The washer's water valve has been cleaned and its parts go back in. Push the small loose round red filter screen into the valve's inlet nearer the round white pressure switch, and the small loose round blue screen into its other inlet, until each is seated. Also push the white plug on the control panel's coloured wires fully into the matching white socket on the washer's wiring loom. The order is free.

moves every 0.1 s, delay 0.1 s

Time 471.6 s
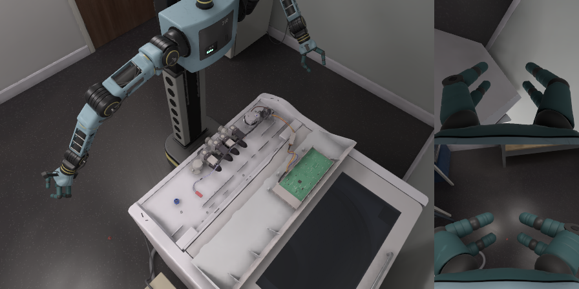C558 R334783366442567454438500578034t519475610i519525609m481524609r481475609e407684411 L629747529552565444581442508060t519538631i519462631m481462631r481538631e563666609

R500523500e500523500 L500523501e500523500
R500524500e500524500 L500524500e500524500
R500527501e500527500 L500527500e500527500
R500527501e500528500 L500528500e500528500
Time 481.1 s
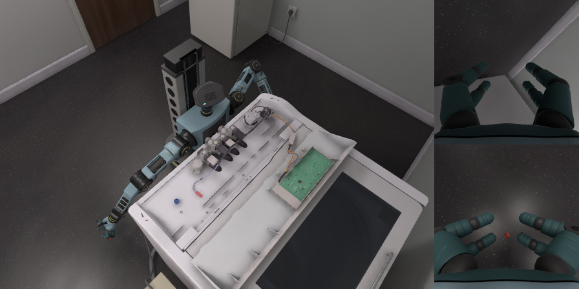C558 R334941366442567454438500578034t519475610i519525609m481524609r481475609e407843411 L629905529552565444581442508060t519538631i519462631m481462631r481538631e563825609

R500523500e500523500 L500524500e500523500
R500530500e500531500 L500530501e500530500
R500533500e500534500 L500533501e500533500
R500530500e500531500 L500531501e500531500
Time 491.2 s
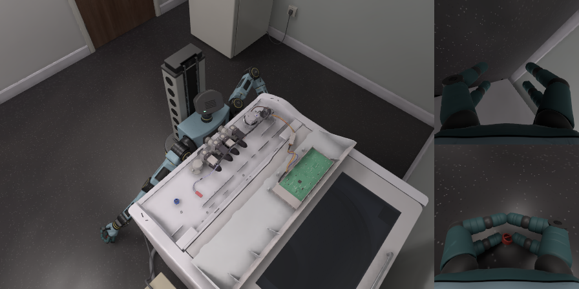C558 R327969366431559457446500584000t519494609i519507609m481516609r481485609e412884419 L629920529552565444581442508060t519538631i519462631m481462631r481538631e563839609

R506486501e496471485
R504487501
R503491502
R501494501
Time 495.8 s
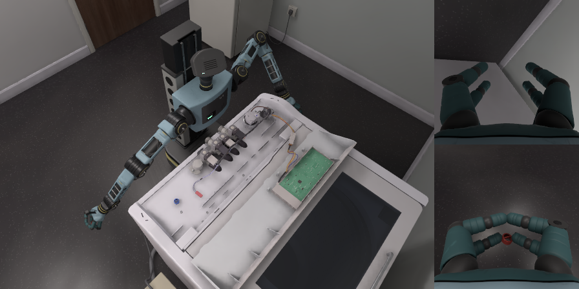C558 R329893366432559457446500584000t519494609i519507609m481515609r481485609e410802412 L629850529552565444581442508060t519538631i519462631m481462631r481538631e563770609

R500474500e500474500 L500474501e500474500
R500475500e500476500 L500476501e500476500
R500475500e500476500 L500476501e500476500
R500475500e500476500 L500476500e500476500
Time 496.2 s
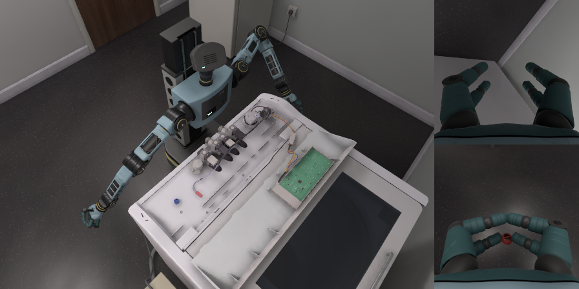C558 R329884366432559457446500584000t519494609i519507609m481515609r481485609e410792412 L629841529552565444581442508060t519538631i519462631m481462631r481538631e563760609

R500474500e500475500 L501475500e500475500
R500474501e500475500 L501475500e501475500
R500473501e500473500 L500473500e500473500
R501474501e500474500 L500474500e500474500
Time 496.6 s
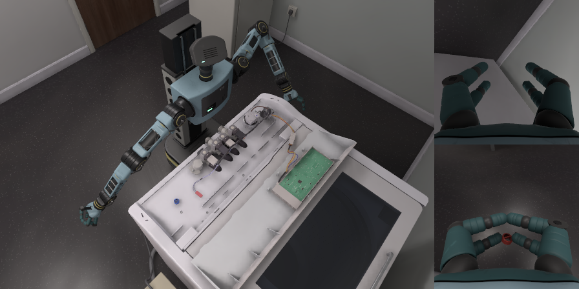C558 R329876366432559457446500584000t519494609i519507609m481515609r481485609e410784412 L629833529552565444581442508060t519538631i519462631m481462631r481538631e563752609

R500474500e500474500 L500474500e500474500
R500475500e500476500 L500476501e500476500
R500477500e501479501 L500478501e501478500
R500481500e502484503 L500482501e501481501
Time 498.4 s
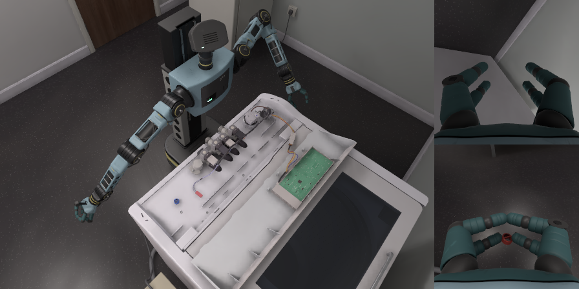C558 R329861366432559457446500584000t519494609i519507609m481515609r481485609e410770413 L629817529552565444581442508060t519538631i519462631m481462631r481538631e563737609

R500473500e500473500 L501473501e500474500
R500469500e499469499 L501470500e500470500
R500466500e499464498 L500467500e499467499
R500468501e499467498 L500469500e499469500
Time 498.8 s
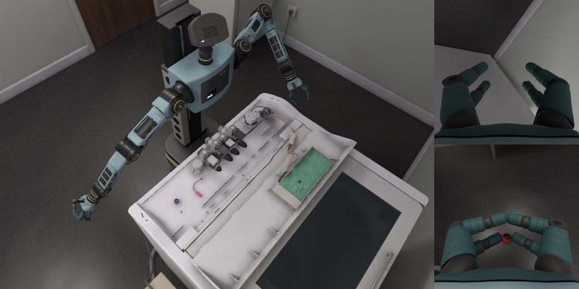C558 R329852366432559457446500584000t519494609i519507609m481515609r481485609e410759413 L630808529552565444581442508060t519538631i519462631m481462631r481538631e563727609

R500469500e499469499 L500470500e499470500
R500472501e500472500 L500472500e500472500
R500472500e500472500 L500473501e500472500
R500474501e500474500 L500474501e500474500
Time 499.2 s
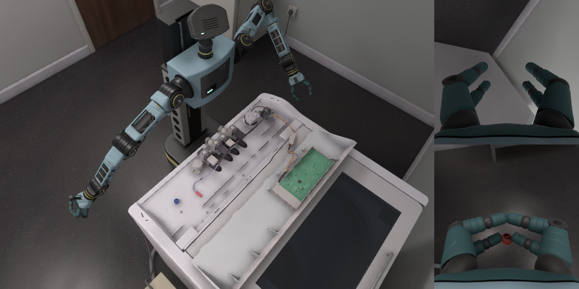C558 R329843366432559457446500584000t519494609i519507609m481515609r481485609e410751412 L629799529552565444581442508060t519538631i519462631m481462631r481538631e563719609

R501475500e500475500 L500475501e500475500
R500474500e500474500 L500474500e500475500
R500475500e500476500 L500476500e500476500
R500475501e500476500 L501476500e500476500
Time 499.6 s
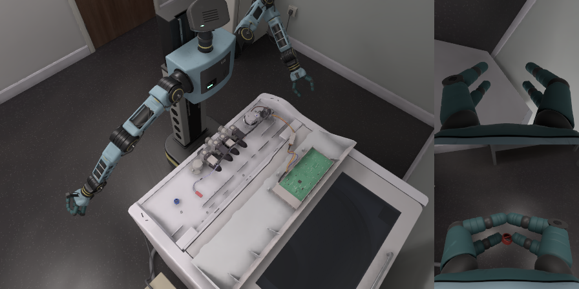C558 R329835366432559457446500584000t519494609i519507609m481515609r481485609e410743412 L629791529552565444581442508060t519538631i519462631m481462631r481538631e563711609

R500475501e500476500 L501476501e500476500
R500474501e500475500 L500475501e500475500
R500474500e500474500 L500474501e500474500
R500475500e500476500 L500476500e500475500
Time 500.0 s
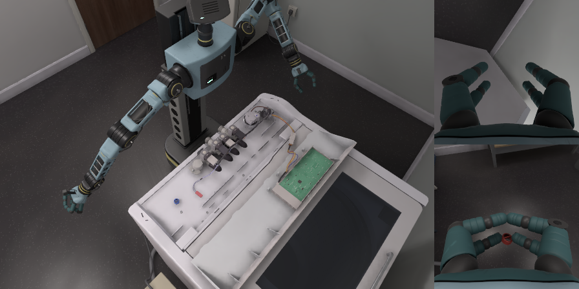C558 R329827366432559457446500584000t519494609i519507609m481515609r481485609e410735412 L629783529552565444581442508060t519538631i519462631m481462631r481538631e563703609

R500475500e500475500 L500475500e500476500
R500474500e500474500 L500475500e500475500
R501475500e500476500 L500476501e500476500
R500474500e500475500 L500475501e500475500
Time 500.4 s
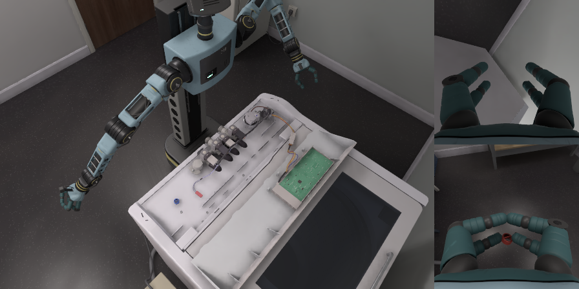C558 R329818366432559457446500584000t519494609i519507609m481515609r481485609e410727412 L629775529552565444581442508060t519538631i519462631m481462631r481538631e563695609

R500474501e500475500 L500475501e500475500
R500473501e500474500 L500474500e500474500
R500473501e500474500 L500474500e501474500
R501473500e500474501 L501474500e501474500
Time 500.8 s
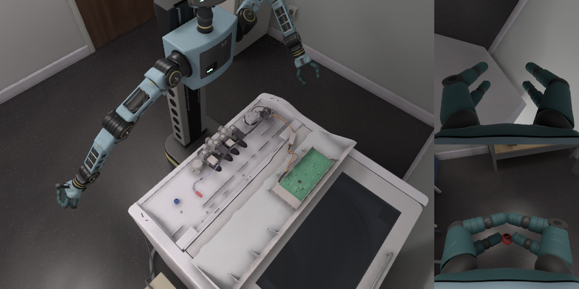C558 R329810366432559457446500584000t519494609i519507609m481515609r481485609e410719412 L629767529552565444581442508060t519538631i519462631m481462631r481538631e563687609

R501472500e500472500 L501472501e500472500
R500472500e500472500 L501472501e500472500
R500473501e500473500 L500473501e500473500
R500472501e500472500 L500472500e500472500
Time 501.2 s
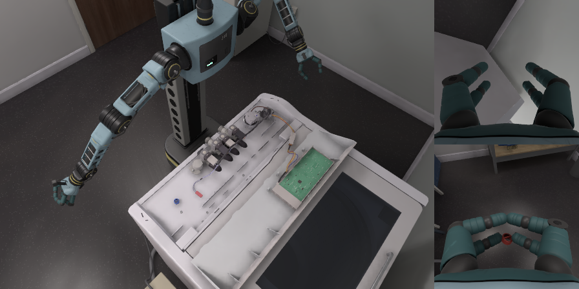C558 R329800366432559457446500584000t519494609i519507609m481515609r481485609e410708412 L629757529552565444581442508060t519538631i519462631m481462631r481538631e563676609

R500471501e500471500 L500471500e500472500
R500470500e500471500 L500471500e500471500
R500471500e500472500 L500472501e500472500
R500471500e500472500 L500472501e500472500
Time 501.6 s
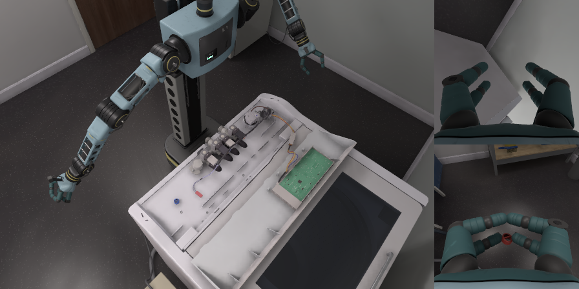C558 R329792366432559457446500584000t519494609i519507609m481515609r481485609e410701412 L629749529552565444581442508060t519538631i519462631m481462631r481538631e563669609

R500473501e500473500 L500473501e500473500
R500473501e500474500 L500474500e500474500
R500473500e500474500 L500474500e500474500
R500473500e500473500 L500473500e500473500
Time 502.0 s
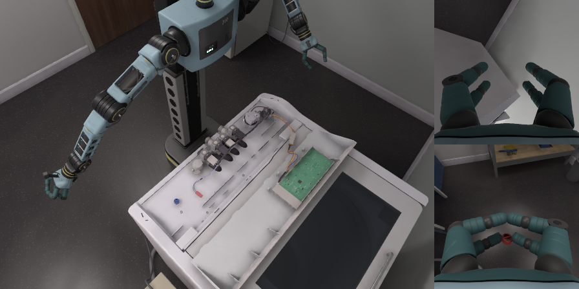C558 R329784366432559457446500584000t519494609i519507609m481515609r481485609e410692412 L629740529552565444581442508060t519538631i519462631m481462631r481538631e563660609

R501474500e500475500 L501475501e500475500
R500474501e500474500 L501474501e500474500
R500474501e500475500 L500475501e500475500
R500474501e500475500 L500474500e500474500
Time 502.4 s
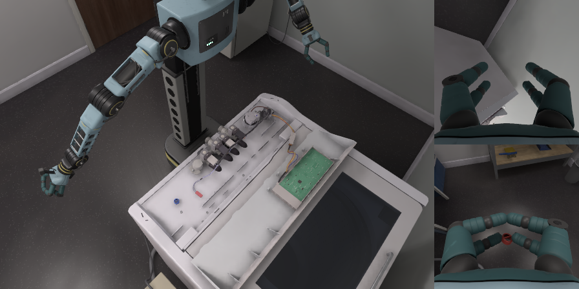C558 R329775366432559457446500584000t519494609i519507609m481515609r481485609e410684412 L629732529552565444581442508060t519538631i519462631m481462631r481538631e563652609

R500475500e501476501 L500476500e500475500
R501477500e501480502 L500478500e501478500
R500481500e502484503 L500482501e501481500
R500485501e501488502 L500486501e501485500
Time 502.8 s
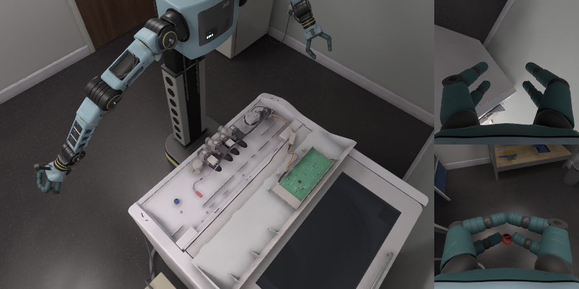C558 R329767366432559457446500584000t519494609i519507609m481515609r481485609e410676413 L629724529552565444581442508060t519538631i519462631m481462631r481538631e563644609

R500490501 L500491501e500491500
Le500495500
hold
hold
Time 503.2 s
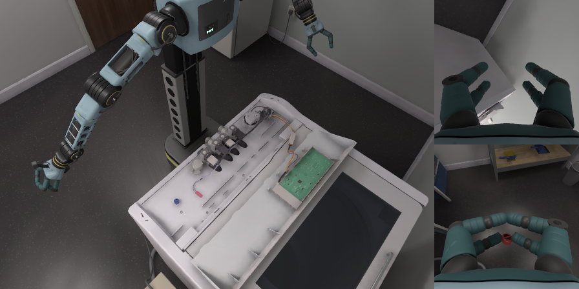C558 R329764367432559457446500584000t519494609i519507609m481515609r481485609e410673413 L629720529552565444581442508060t519538631i519462631m481462631r481538631e563640609

hold
R509493497500495500500
R520486494500490500500
R533478491500484499500
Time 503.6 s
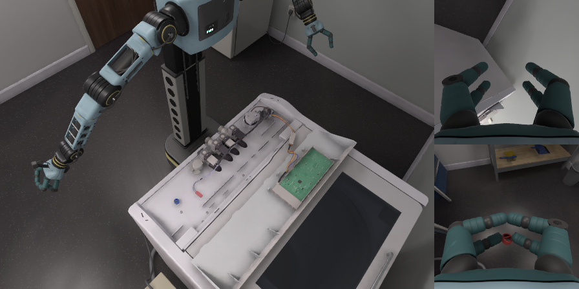C558 R330763366433559455444499583000t519494609i519507609m481515609r481485609e410669412 L629720529552565444581442508060t519538631i519462631m481462631r481538631e563640609

R542473488501480499500
R548470486501477499500
R550469486501475499500
R551468485500474499500
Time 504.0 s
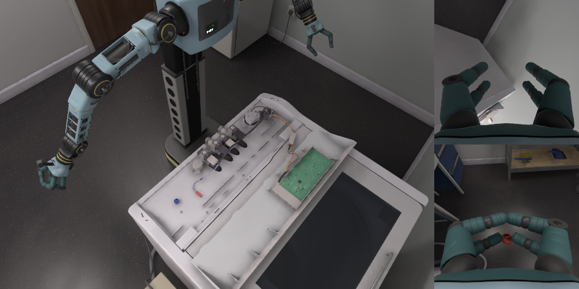C558 R341756362442559445431499572000t519494609i519507609m481515609r481485609e407657411 L629720529552565444581442508060t519538631i519462631m481462631r481538631e563640609

R551468485500474498500
R550468485501474498500
R550468485501474498500
R550468485501474499500
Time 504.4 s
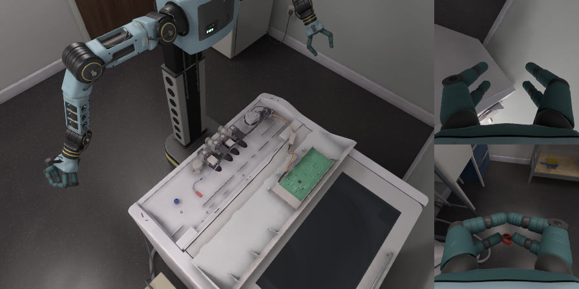C558 R357746357459560431414499550000t519494609i519507609m481515609r481485609e405643412 L629720529552565444581442508060t519538631i519462631m481462631r481538631e563640609

R550468485500474499500
R550468485501474499500
R550468485501474499500e498471514
R552469487500474499500
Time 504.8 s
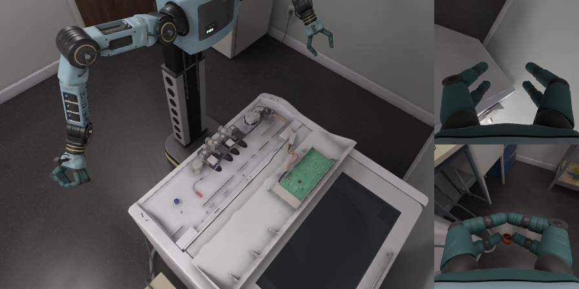C558 R374736352480562424403499525000t519494609i519507609m481515609r481485609e405632416 L629720529552565444581442508060t519538631i519462631m481462631r481538631e563640609

R553471491499475499500
R557474495497476498500
R559477499496477498500
R561478502496477497500
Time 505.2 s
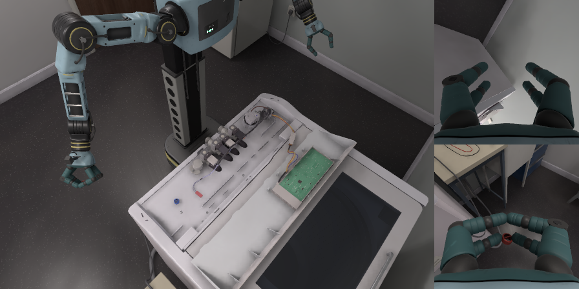C558 R394726348505561421400500495000t519494609i519507609m481515609r481485609e405622420 L629720529552565444581442508060t519538631i519462631m481462631r481538631e563640609

R562479503495477497500
R562480504495477497500
R562480503495478497500
R562480503495478498500
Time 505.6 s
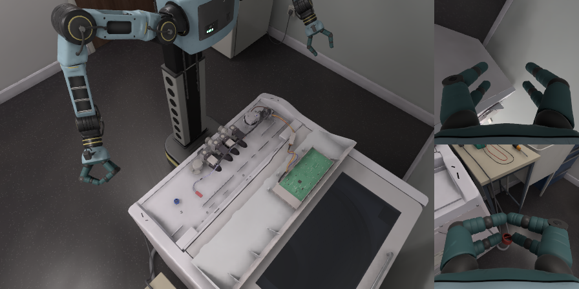C558 R414719348525556421405502470000t519494609i519507609m481515609r481485609e406618423 L629720529552565444581442508060t519538631i519462631m481462631r481538631e563640609

R562480503495478498500
R562480503495478498500
R562480504495478497500
R562481504495478497500
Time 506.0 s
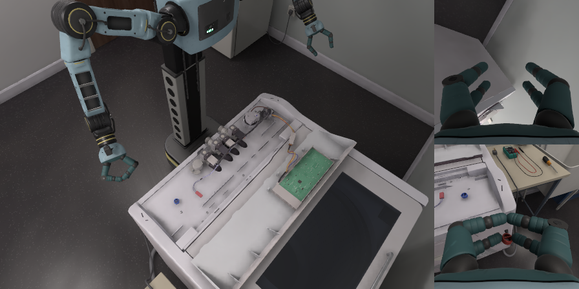C558 R432713349542552426413501451000t519494609i519507609m481515609r481485609e407616423 L629720529552565444581442508060t519538631i519462631m481462631r481538631e563640609

R561484504496478498500
R561495505498480500500
R560509506501482503500
R558521507504484505500
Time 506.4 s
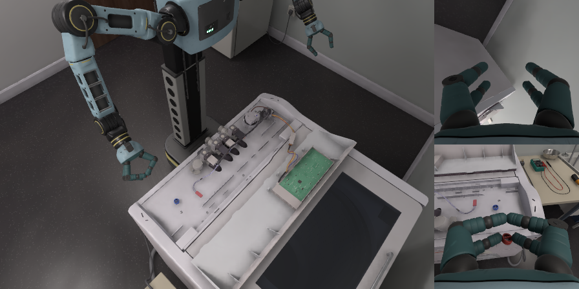C558 R452708350559548436426500432000t519494609i519507609m481515609r481485609e407616422 L629720529552565444581442508060t519538631i519462631m481462631r481538631e563640609

R555528507505486506500
R547531507505488506500
R538531507505491505500
R525525505503494504500
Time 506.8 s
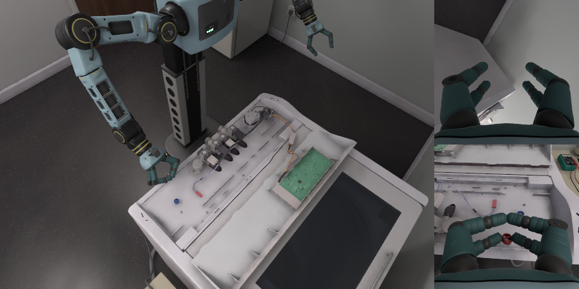C558 R470716352566555448439500421000t519494609i519507609m481515609r481485609e408624416 L629720529552565444581442508060t519538631i519462631m481462631r481538631e563640609

R515519504
R506512502501498501500
R502507501
R500504501
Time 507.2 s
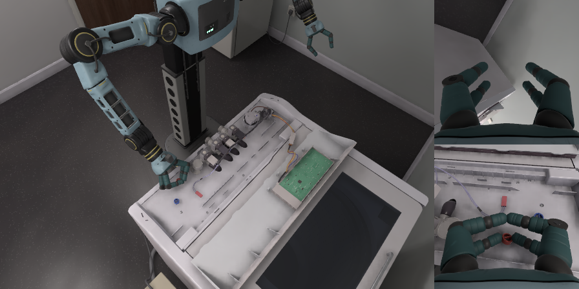C558 R477724353567558454443500418000t519494609i519507609m481515609r481485609e408631412 L629720529551565444581442508060t519538631i519462631m481462631r481538631e563640609

hold
hold
hold
hold
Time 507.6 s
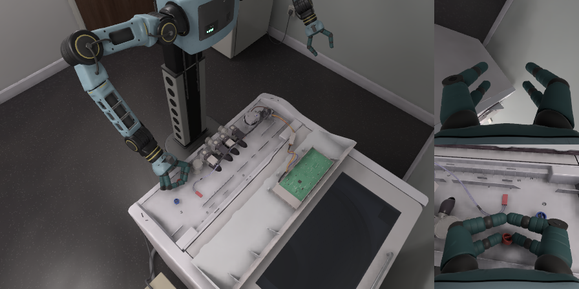C558 R477725353567559454443500418000t519494609i519507609m481515609r481485609e409632412 L629720529552565444581442508060t519538631i519462631m481462631r481538631e563640609

hold
hold
R499500500
hold
hold
R499499501
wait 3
R499500501i500499499
R499501501t500500499
Rt500496500i500503500m500499499r500500499
Rt500490500i500509500m500503499r500496499
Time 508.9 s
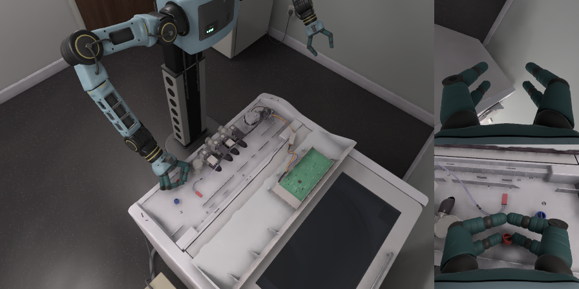C558 R477725353567559454443500418000t519493608i519507609m481516609r481485609e409632412 L629720529552565444581442508060t519538631i519462631m481462631r481538631e563640609

R500500500t500486501i500514501m500506500r500493500
Rt500488500i500512500m500506500r500493500
Rt500493500i500508500
Rm500503500r500498500
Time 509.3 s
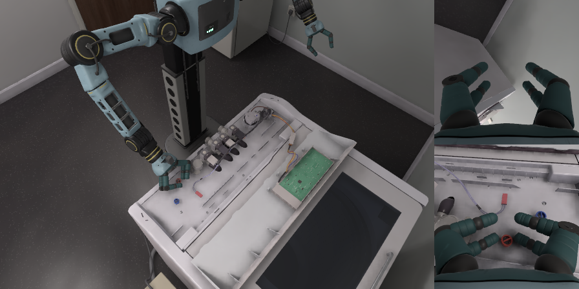C558 R477725353567559454443500418026t519479609i519520609m481521609r481478609e409632412 L629720529552565444581442508060t519538631i519462631m481462631r481538631e563640609

Rm500502500
Rm500502500
hold
hold
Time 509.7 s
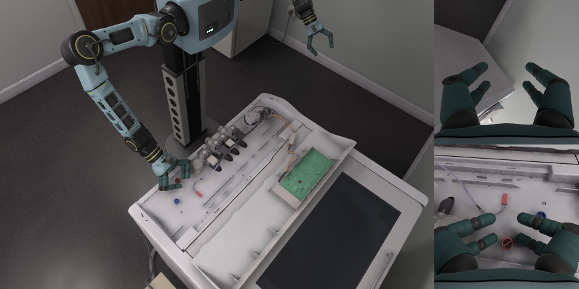C558 R477725353567559454443500418028t519478609i519522609m481523609r481478609e409632412 L629720529552565444581442508060t519538631i519462631m481462631r481538631e563640609

hold
hold
Rm500500501
hold
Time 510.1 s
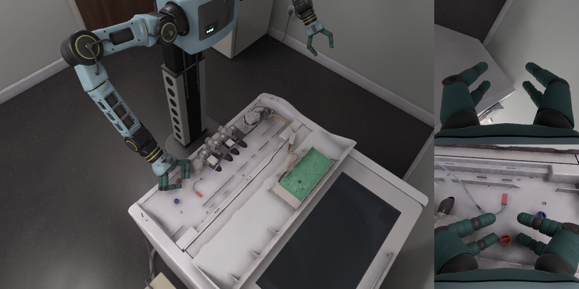C558 R477725353567559454443500418028t519478609i519522609m481523609r481478609e409632412 L629720529552565444581442508060t519538631i519462631m481462631r481538631e563640609

Rm500499501
hold
Rm500499500
R500499501
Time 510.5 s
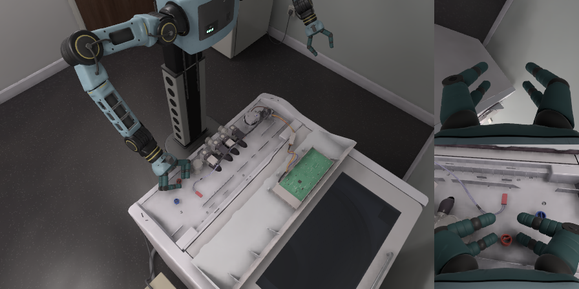C558 R477725353567559454443500418028t519478609i519522609m481523609r481478609e409632412 L629720529552565444581442508060t519538631i519462631m481462631r481538631e563640609

R500495501501501502500
R501490501503502504500
R501488499505504507500
R500489499507506510500
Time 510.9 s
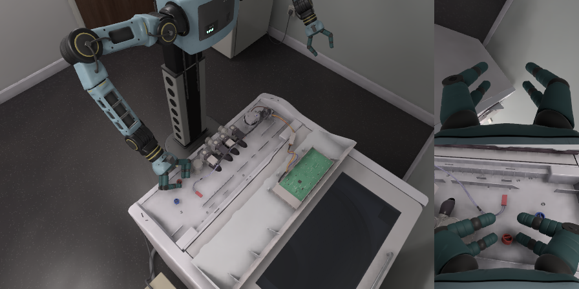C558 R477724353565561454442500418028t519478609i519522609m481522609r481478609e409631412 L629720529552565444581442508060t519538631i519462631m481462631r481538631e563640609

R499492498510507513500
R500495499513507515500
R502498500514507516500
R503500500515508516500
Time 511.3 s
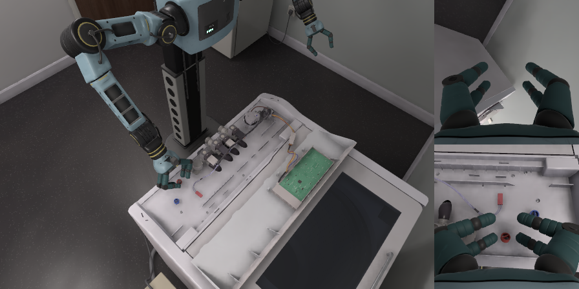C558 R476721352552574457436501423028t519478609i519522609m481522609r481478609e413624412 L629720529552565444581442508060t519538631i519462631m481462631r481538631e563640609

R504502499515508516500
R503502499515508515500e542483489
R501502498515508515500
R500501499514508514500
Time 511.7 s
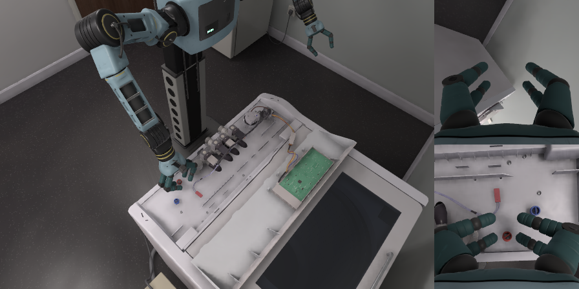C558 R477723351531590469428501430028t519478609i519522609m481522609r481478609e431613406 L630720529552565444581442508060t519538631i519462631m481462631r481538631e563640609

R500501499511507511500
R500501499508505509500
R500500499506503506500
R499500500504502504500
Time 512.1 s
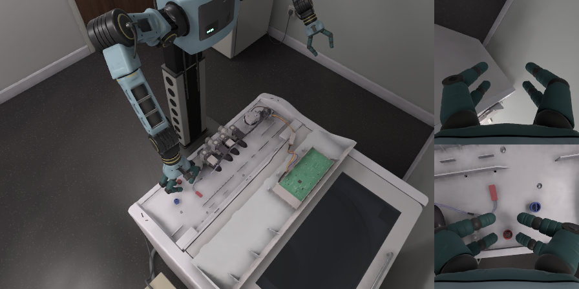C558 R477723351520595477424501435028t519478609i519522609m481522609r481478609e437612405 L630720529552565444581442508060t519538631i519462631m481462631r481538631e563640609

hold
R499499500501501502500
R499499500501501501500
hold
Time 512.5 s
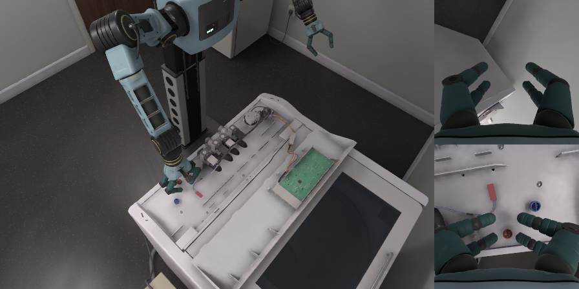C558 R477723351517596480423500436028t519478609i519522609m481522609r481478609e439613404 L629720529552565444581442508060t519538631i519462631m481462631r481538631e563640609

hold
hold
hold
R498503499504505503500
R498505498509510506500
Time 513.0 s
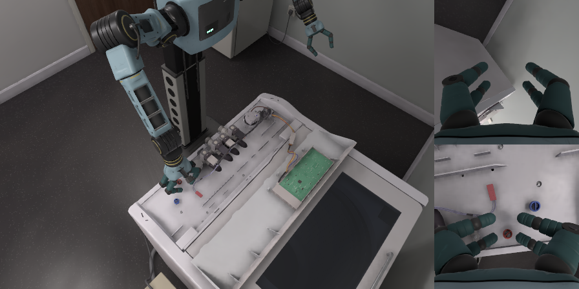C558 R477723351516597481422500438028t519478609i519522609m481522609r481478609e440613403 L629720529551565444581442508060t519538631i519462631m481462631r481538631e563640609

R497508496513514509500
R497508496514515510500
R497509498512513509500
R497508501509510506500
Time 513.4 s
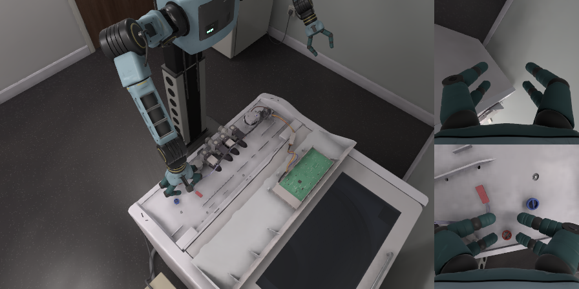C558 R476726350505600492414500449028t519478609i519522609m481522609r481478609e444616401 L630720529551565444581442508060t519538631i519462631m481462631r481538631e563640609

R497507503506506504500 L499499501
R497505503
R497503503
R498502502
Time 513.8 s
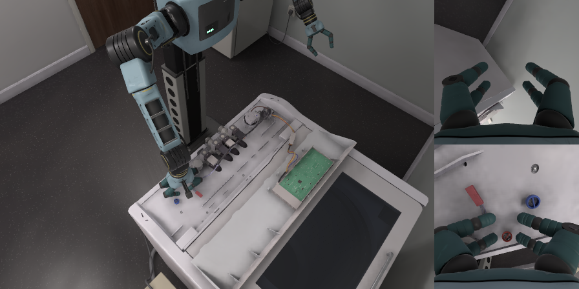C558 R475728350500600499411500455028t519478609i519522609m481522609r481478609e448619398 L630720529552565444581442508060t519538631i519462631m481462631r481538631e563640609

hold
hold
hold
Rt500505500i500495500m500495500r500505500
hold
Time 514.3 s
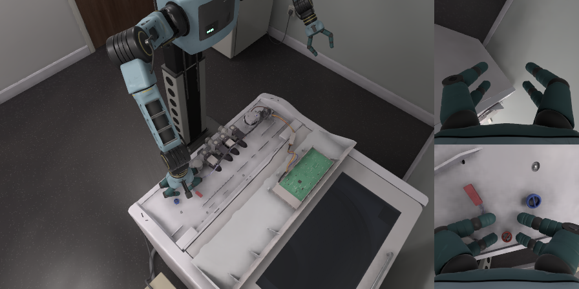C558 R475729351500600499411500455028t519478609i519522609m481522609r481478609e448620398 L630720529551565444581442508060t519538631i519462631m481462631r481538631e563640609

R499499501t500505500i500495500m500495500r500505500
Rt500505500i500495500m500495500r500505500
Rt500505500i500495500m500495500r500505500
Rt500505500i500495500m500495500r500505500
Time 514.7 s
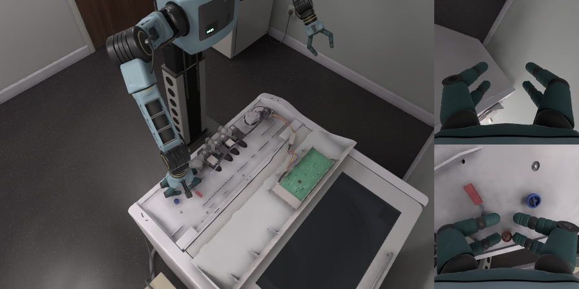C558 R475729351500600499411500455015t519485609i519516609m481516609r481484609e448619398 L630720529551565444581442508060t519538631i519462631m481462631r481538631e563640609

Rt500505500i500495500m500495500r500505500
Rt500505500i500495500m500495500r500505500
Rt500505500i500495500m500495500r500505500
Rt500505500i500495500m500500499r500500499
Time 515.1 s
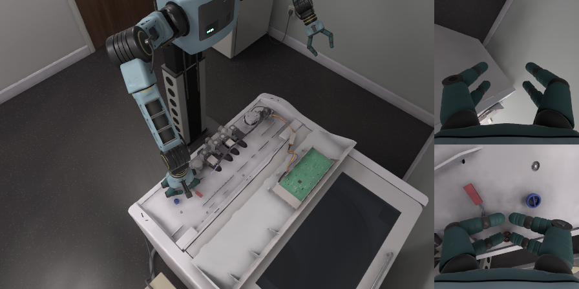C558 R475729351500600499411500455003t519491609i519510609m481512610r481488610e448619398 L630720529551565444581442508060t519538631i519462631m481462631r481538631e563640609

Rt500504500i500495500r500500499
Rt500500499i500499499m500496497r500503498
Ri500499498r500504498
hold
